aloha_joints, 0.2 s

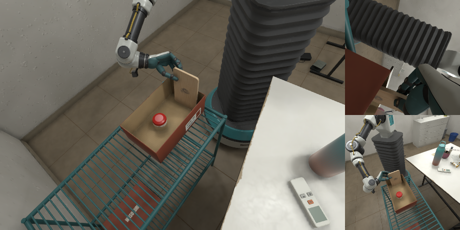R joints -19 67 59 143 -103 154, 221 -469 156, 68 66 -32, -71 71 -4, 3, tips 15 24 124, 20 41 122, 5 43 123, -12 47 121, -28 48 109. Torso joints 395. Camera 774 -502 728, -54 -2 -84, 11 99 -10
[-0.331, 1.169, 1.028, 2.500, -1.804, 2.688, 0.03, 0.015, 0.024, 0.124, 0.020, 0.041, 0.122, 0.005, 0.043, 0.123, -0.012, 0.047, 0.121, -0.028, 0.048, 0.109, 0.395]

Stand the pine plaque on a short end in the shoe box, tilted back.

[-0.346, 1.176, 1.038, 2.508, -1.791, 2.676, 0.00, 0.017, 0.063, 0.108, 0.017, 0.018, 0.106, 0.006, 0.032, 0.115, -0.012, 0.047, 0.121, -0.028, 0.048, 0.109, 0.395]
